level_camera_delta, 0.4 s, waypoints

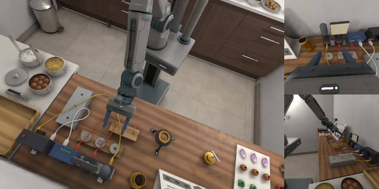R -23 689 200, -27 62 -73, -94 0 34, 70. Base. Camera 881, 12 88 47, 99 -14 0

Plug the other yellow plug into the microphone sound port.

R498470535494500502500 B500500500
